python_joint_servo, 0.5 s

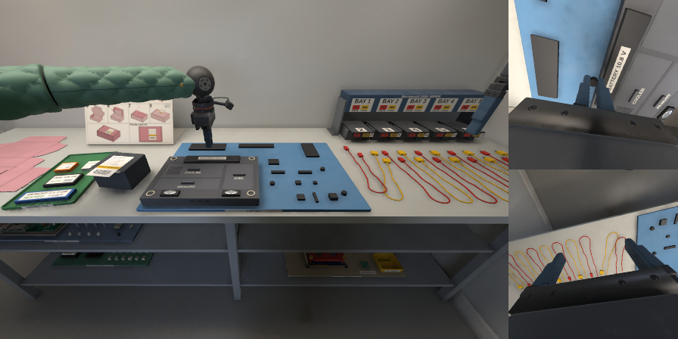R joints 6 110 16 119 -62 98 -147, 524 -509 1105, 0 0 -100, 0 100 0, 110. L joints 110 40 -104 99 -76 87 -33, 796 165 938, 0 0 -100, -100 0 0, 13. Torso joints 478. Head 0 33. Camera 148 -2 1256, 83 0 -56, 0 -100 0
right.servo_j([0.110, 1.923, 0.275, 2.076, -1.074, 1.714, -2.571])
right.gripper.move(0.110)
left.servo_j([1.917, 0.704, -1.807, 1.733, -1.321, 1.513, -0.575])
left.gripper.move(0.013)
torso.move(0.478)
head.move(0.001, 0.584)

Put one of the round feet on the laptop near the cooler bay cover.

right.servo_j([0.108, 1.922, 0.273, 2.073, -1.076, 1.715, -2.575])
left.servo_j([1.942, 0.914, -1.836, 1.834, -1.352, 1.538, -0.680])
left.gripper.move(0.000)
